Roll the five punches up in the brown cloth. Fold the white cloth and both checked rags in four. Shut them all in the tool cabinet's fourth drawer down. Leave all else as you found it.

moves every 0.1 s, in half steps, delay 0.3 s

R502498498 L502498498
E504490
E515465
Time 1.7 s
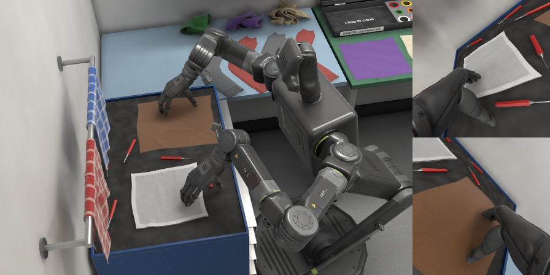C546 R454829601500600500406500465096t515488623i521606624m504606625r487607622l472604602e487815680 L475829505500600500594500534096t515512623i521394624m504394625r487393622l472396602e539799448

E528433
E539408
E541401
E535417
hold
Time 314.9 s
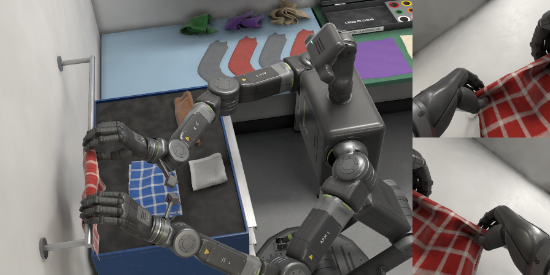C546 R414734464404500472500400500015t515532624i521562625m504562625r487560622l473560610e495770549 L420734422400500502500600501015t515468624i521438625m504439625r487441622l472439609e530805417

Rt500505499r500496499l500498500
Rt500504499 Lt500496499
Li500502499
Rt500504499 Lm500501499
Rt500504499
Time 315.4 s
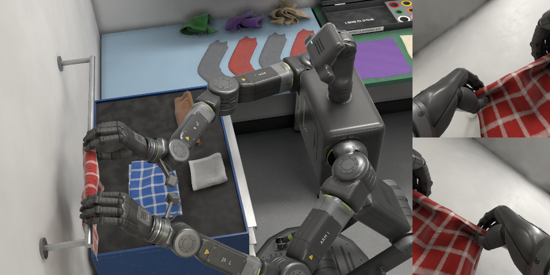C546 R414734464404500472500400500014t515531625i521561625m504560625r487559623l473559610e495770550 L420734422400500503500600501013t515468623i521439625m504440625r487441622l472440610e530805417

Lm500501500
Rt500503499i500501500
hold
hold
hold
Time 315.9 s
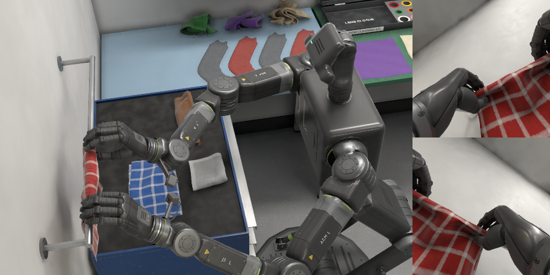C546 R414734464404500472500400500015t515531625i521561625m504560625r487559622l473559610e495770550 L420734422400500503500600501013t515468624i521439625m504440625r487441622l472440610e530805417

hold
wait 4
R507498505 L507498505500500502500
R509496505t500502500m500501500r501499499l500501500 L509498505t500498500i500501500m500499500r501501499l500499500
R509496505t500501500i500501500m500502500r501502499l500502500 L511498505t500500501i500499500m500497500r501497499l500497500
R511496505t501500500m500503500r500504499l500502500 L511498505498498500500t500502501i500498500m500496500r501495499
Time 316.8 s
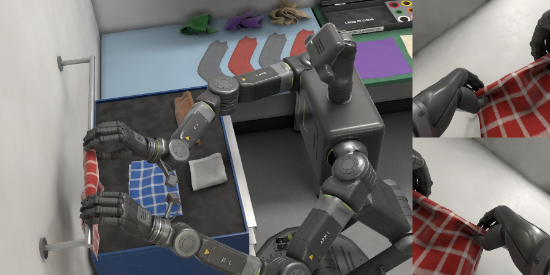C546 R414734464404500472500400500015t515531625i521562625m504560625r487559622l473559610e495770550 L420734422400500503500600501013t515468624i521439625m504441625r487441622l472440610e530805417

Rt500501499l500506499 Li500498500r500496499l500495500
Lr500497500
Rt500502499r500501500 L502496502r500499500
Rl500501500
Rt500502500
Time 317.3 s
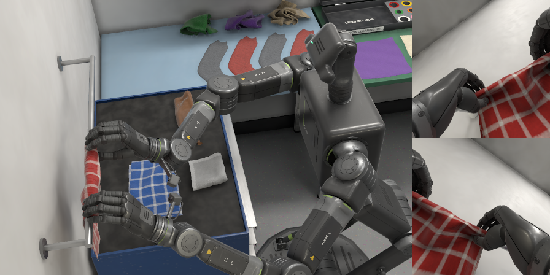C546 R416734464404500472500400500019t515529625i521563625m504563625r487563622l473562610e494770551 L421734422400500502500600500018t515470625i521437625m504437625r488436621l472436610e530806417

Rt500502500
Rt500504499m500499500r500495500l500496500
Rt501506499i500498500m500498500r500494500l500495500
R503496504
Rl500497500
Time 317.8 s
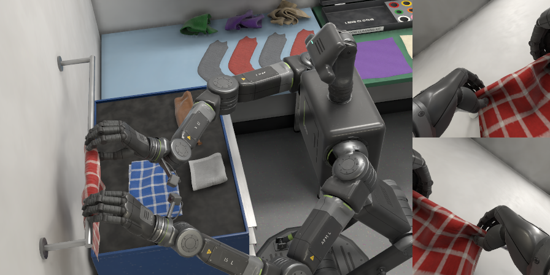C546 R416734465404500472500400500018t515530624i521563625m504563625r487564622l473565609e494770550 L421734422400500502500600500019t515470625i521436625m504436625r488435621l472433610e530806417

Rr501496499
Rt500505499m500499500l500498500
Rt500504499
Rr500496499
Rt500504499
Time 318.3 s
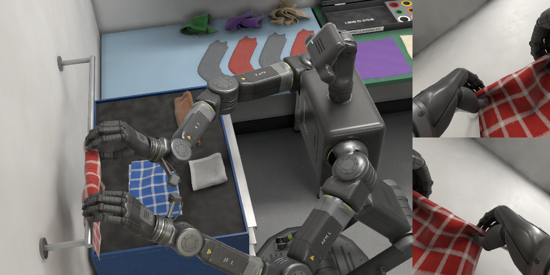C546 R416734465404500472500400500016t515530625i521561625m504561625r487561622l473560609e494770551 L421734422400500502500600500019t515470625i521436625m504436625r488435621l472433610e530806417

Rt500507499i500498500 Lt500494500i500504500m500505500r500505500l500506500
Rt501509498i500497499m500499499
Rt501510498m500498499 Lt500494500i500505500m500505500r500505500l500506500
Rl500499500 Lt500496499i500506500m500506499r500505500l500506500
Lt500496499i500507500m500507499r500506500l500506500
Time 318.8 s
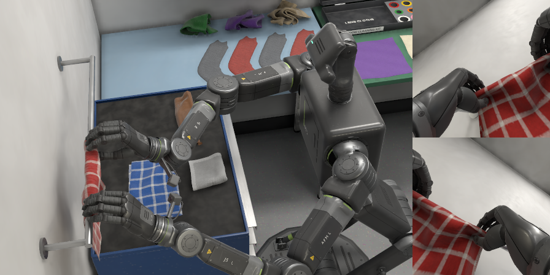C546 R416734465404500472500400500016t515529625i521561625m504561625r487560623l473558609e494770551 L421734422400500502500600500017t515469625i521437625m504437625r488436622l472435610e530806417

Li500508499m500507499r500507499l500506500
Li500504499m501508499r500508499l500506499
Lm501508498r500508499l500501499
Lt501490498i499507498m501504498r501504498l501502499
Lt501485497i499509498m500505497r501506498
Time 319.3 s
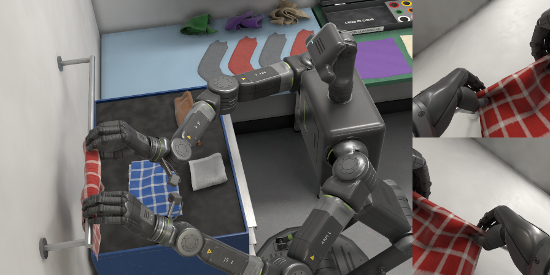C546 R416734465404500472500400500015t515530625i521560625m504561625r487560623l473558609e494770551 L421733422400499502499600499015t515471626i522440627m503441627r487441623l472445610e530805417

R503496504 Lt501485496l500501500
R505496505 L503504504t501485496i499510497m500506497r501505498
Lt501485496r501506498
R508496503 L505504505
R510496503 L508502503
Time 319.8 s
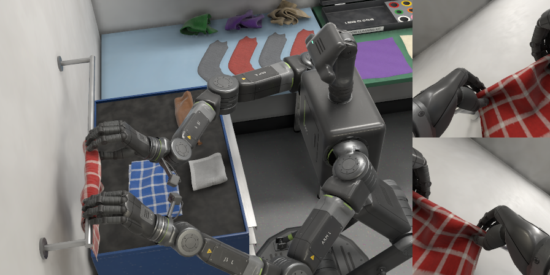C546 R416734465404500472500400500015t515530625i521560625m504561625r487560623l473558609e494770551 L421733422400499502499600499014t515471626i521441627m504442627r487443623l472446609e530805417

R510496503 L510502503
R510496503 L509502505502502500500
R510496503 L511502505
R509496505
R507496505 L510502503
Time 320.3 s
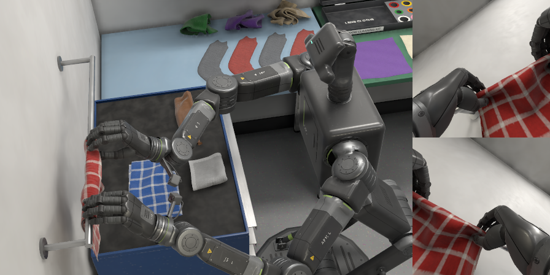C546 R416734465404500472500400500015t515530625i521560625m504561625r487560623l473558609e494770551 L422733422400499502499600499014t514470626i521440627m503442627r486442624l472446609e531806416

R505496505i500499500 L506502503
R503498504t500507498m500499500 L504504502
R501498504 Lr501505498
R500500504t500503499i500499500r500499500 L498504504
R501500504
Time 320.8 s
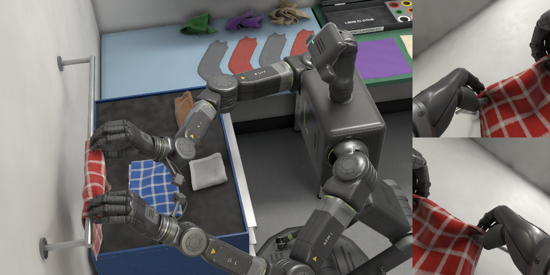C546 R418734465404500472500400500010t516533624i521558624m504559624r487557622l473558609e494770552 L424733422400499503499600499010t515469625i521444626m503443627r487444624l472447609e532806416

R503500504 L498502504
R504498502r500499500l500499500 L500502504
R506498503500498498500t500501500m500499500
L500502502
R508498503r500499500 L502502502
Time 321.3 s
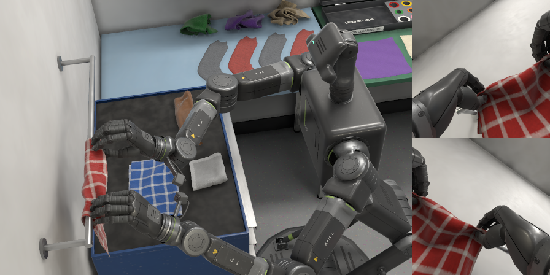C546 R419734465404500472500400500003t516539623i521557624m504558624r487556622l473558609e493770553 L425733422400499502499600500001t515462624i521447625m504446625r487447622l472447609e532807416

Rt500501500i500499500 L503502504
R508498503 L503502504
R508496503t500502500m500499500r500499500l499499500
R507496505i500499500 L504500502
R505496505 L506500503
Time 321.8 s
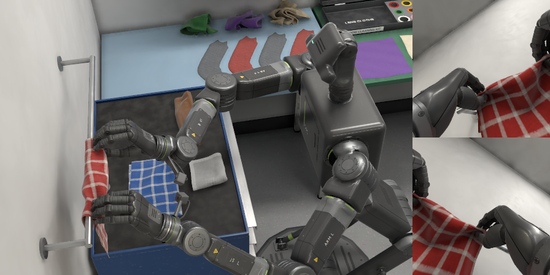C546 R420734465404501471499400500002t516540623i521557624m504557624r487555622l473557609e493770553 L426734423400499502499600500000t515461624i521447625m504446625r487447622l472447609e533807415

R505498505t500502499i500498500m500499500r500499500l500499500 L506498503
R506498503 L505496505t500496499
R507498505l500499500 L507494505
R507496505r500499500 Lt500495499
R507496505 L508496503
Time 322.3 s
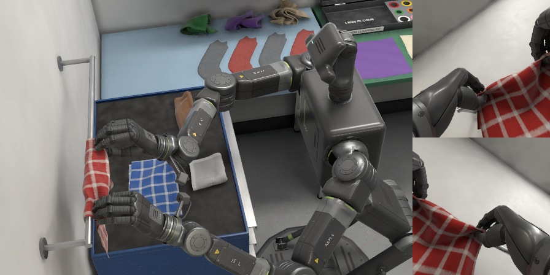C546 R421734465404501471499400500001t516540623i521557625m504557625r487554622l472556609e492770554 L426734423400499502499600500000t515461624i521447625m504447625r488449621l472447609e534808415

R508496503m500499500 L508496503
R508498503r500499499 L508496503
Ri500498499 L508496503t500494498
hold
hold
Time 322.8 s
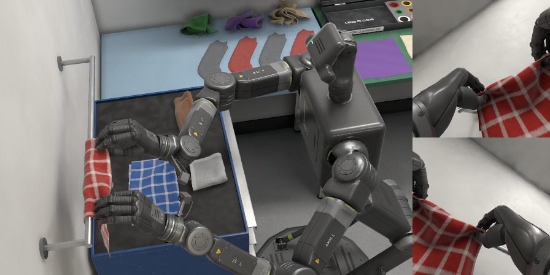C546 R422734465404501471499400500001t516540623i521556625m504557625r487553622l472555609e492770555 L427734423400499502499600500000t515461624i521447625m504447625r488449621l472447609e534808415

Rt500503500
hold
hold
Ri500497500m500498500l500499500
hold
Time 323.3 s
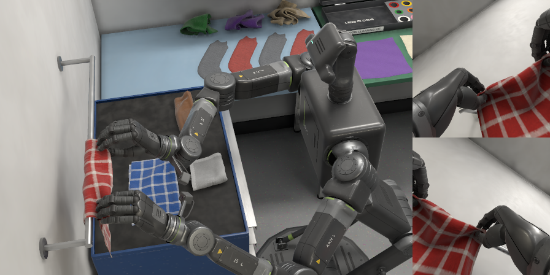C546 R422734465404501471499400500001t516540623i521556625m504556625r487552621l472555609e492770555 L428734423400499502499600500000t515461624i521447625m504447625r488449621l472447609e535808415

Rt500504498m500498499l500499500
Ri499496499m500498499l500498500
Rt500505499
hold
hold
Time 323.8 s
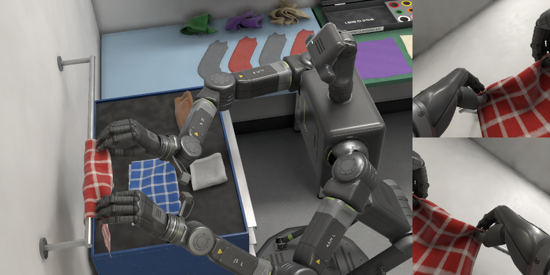C546 R422734465404501471499400500000t516540624i521556625m504555625r487552621l472554609e492770555 L428734423400499502499600500000t515461624i521447625m504447625r488449621l472447609e535808415

hold
R513488506t500505498 L511490505500502498500
R525480507500500496500t500510496i500493497m501497499e501472510 L523480507501500494500t501490497i500507498m500503499r500501500
R539468511501500494500t501515494i500491496m501495498e502456514 L539466507501500492500t501485494i500510496m501505498r500502499l501501500e516482482
R551460510501500492500e504452515 L551458508501500492500t501484494e541456459
R555458513501500490500e506450515 L555458511501502490500t501484494i499510496e553444450
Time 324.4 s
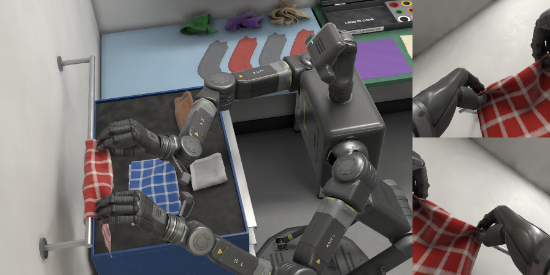C546 R423734465404501471499400500000t516540624i521556626m504554625r487552621l472552609e492770555 L428734423400500503500600500000t515461624i521447625m504447625r488449621l472447609e535808414

R555456511501500490500e510446515 L558456507499500490500
R555458511501500490500e513446512 L555458509501500488500
R553460513501502490500e517444510 L553456509501500490500
R554462519501502488500e514452514 L552460517501500488500
R555468527502500486500i499490497e514450520 L553466525500500486500
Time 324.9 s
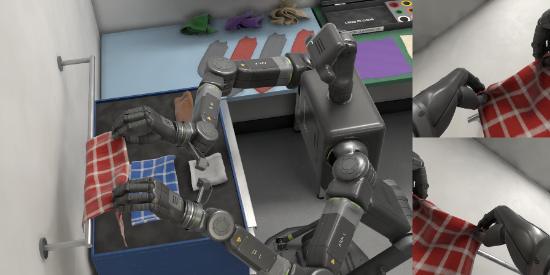C546 R434725467405507471493400499000t516541624i521556625m505554625r487552621l472552609e493758560 L439726424400507503507600501000t516460624i522447626m505448625r488451621l473448609e545798405

R547486540502500484500e510454535 L550484538500500482500
R538502551502500482500e505464545 L540500549502500482500
R521520557502500482500e494486548 L523518557502500482500
R509528558502500482500l500499500e488502549 L509530558502500484500
R501534555502500484500e486508547 L503534557502502484500
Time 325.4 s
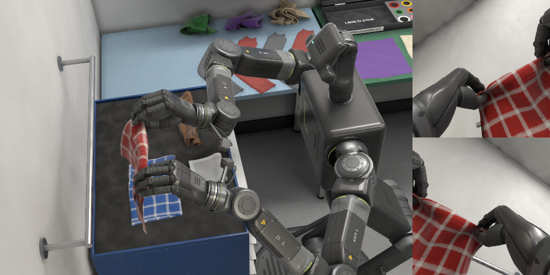C546 R446719472406517471482402498000t516541624i521556626m505553624r487552621l472552609e496746566 L451719428402518503518598502000t516460624i521447626m505448625r488451621l473448609e554786400

R499538554502500486500e486512547 L501536555502502484500
R502536553502500486500e488512547 L501534555502500486500
R499534554502500486500e490514547 L501534557502500486500
R497532556502500486500e492512545 L499534556501500488500
R493532558501500488500 L495532556501500488500
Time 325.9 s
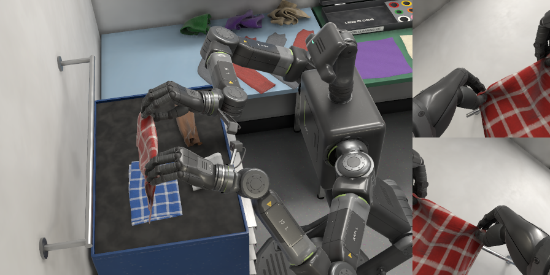C546 R449726485409531472469405496000t516541624i521556626m505553624r487552621l472551609e493745578 L454726441405532504532595504000t516460624i521447626m505448625r488451621l473448609e552785400

R493530558501500488500 L491530557501500488500
R489532557503500488500e490532551 L491530559499500488500
R487530559501502490500e492532551 L489526559499500490500
R484526561501502492500e496528552 L487526559501500490500
R484524561501500492500e502520553 L484526561501500492500
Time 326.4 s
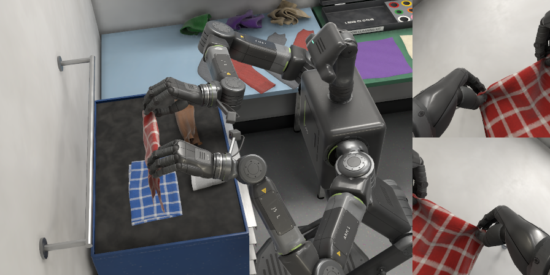C546 R448735497413541472459409495000t516541624i521556626m505553624r487552621l472551609e491749591 L453735454409541504542591506000t516460624i521447626m505448625r488451621l473448609e544787404

R485526559501500490500e505516557 L484526561501500492500
R485526559501500490500 L484524561501500492500
R485526559501500490500 L485524559501500490500
R485526559501500492500 L485526559501500492500
R485526559501500492500 L485526559501500492500
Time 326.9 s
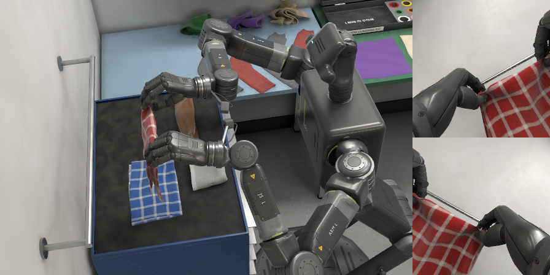C546 R444743511416548473452412494000t516541624i521556626m505553624r487552621l472551609e490755604 L450743468413548504549587506000t516460624i521447626m505448625r488451621l473448609e533788410

R483524558501500492500e515518554 L484526561501500492500e461498538
R485522555501500492500e518514553 L485524557501500492500
R491516537501500494500 L491514537501500494500
hold
hold
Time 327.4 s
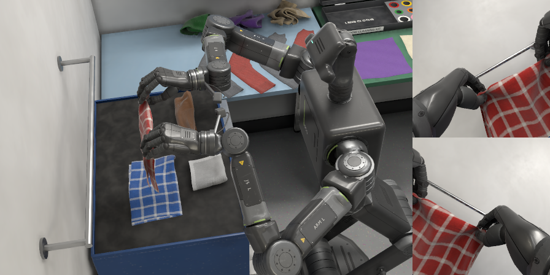C546 R440750525420554473446416493000t516541624i521556626m505553624r487552621l472551609e493761618 L445750482416555505555583507000t516460624i521447626m505448625r488451621l473448609e522788419

hold
hold
R502498502
hold
hold
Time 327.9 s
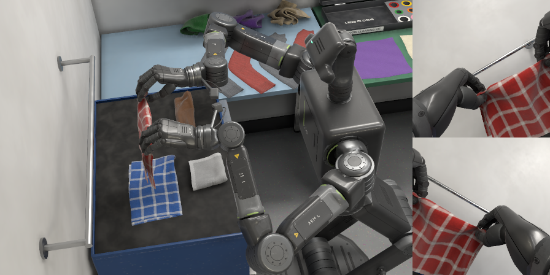C546 R438752529422556474444418493000t516541624i521556626m505553624r487552621l472551609e494762622 L444752486418557505557582508000t516460624i521447626m505448625r488451621l473448609e519788423

R495508522500500496500 L495508522500500498500
R489518543501500494500 L489520543501500494500
R483526558501500492500 L484528561499500492500
R482526560501500492500e524518549 L484526563499500492500
R482526560501500490500e528516552 L484524561501500492500
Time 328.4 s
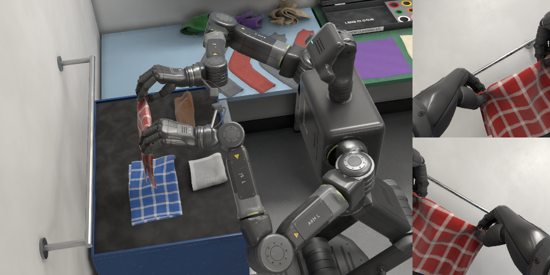C546 R438753530422557474443418493000t516541624i521556626m505553624r487552621l472551609e495762623 L444752487418557505557582508000t516460624i521447626m505448625r488451621l473448609e519788423

R485526557501500492500e530510548 L485524557503500490500
R485526557501500492500e531514546 L485528555501500490500
R485526555501500492500 L485526555501500492500
R483526556501500490500 L485526557501500492500
R483526554501500490500 L485526557501500492500
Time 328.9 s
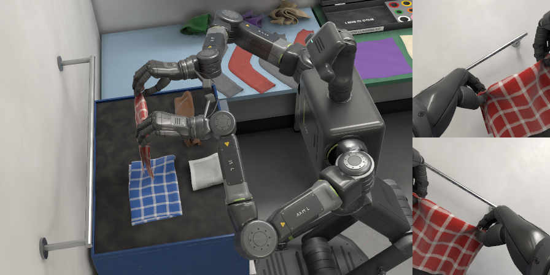C546 R433760545426562474437422492000t516541624i521556626m505553624r487552621l472551609e501767635 L439759501423563506563577508000t516460624i521447626m505448625r488451621l473448609e511789434

R483526556501500490500 L483526554501500492500e480498546
R485526555501500492500 L483526554501500492500
R483526554501500492500 L483524552501500492500
R481526552501500492500 L483526554501500490500
R477524552501500492500 L479526552501500492500
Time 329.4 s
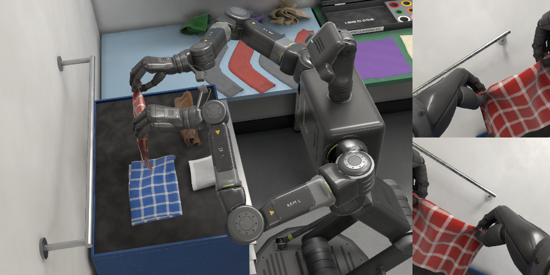C546 R429766557431567475432427491000t516541624i521556626m505553624r487552621l472551609e508771644 L436766514427568506568573509000t516460624i521447626m505448625r488451621l473448609e505790446

R476524551503500492500 L477526552501500492500
R474524549503500490500 L474524549501500492500
R472524549501500490500 L472522547503500492500e490494549
R470522547501500492500 L470522547503500492500
R468522546501500492500e511498509 L468522546501500492500
